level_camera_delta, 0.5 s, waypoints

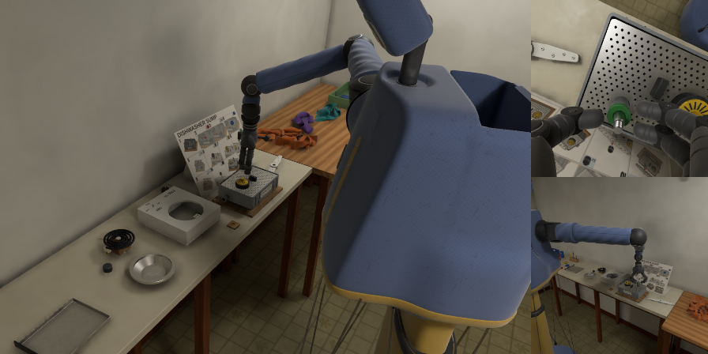R -1 986 1753, 1 100 4, -17 4 -99, 37, tips 0 -31 159, 15 29 160, -15 29 160. Base. Camera 1108, 4 51 86, 100 -8 0

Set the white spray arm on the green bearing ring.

R537464516510480503508t500496500i500504500m500504500 B500500500
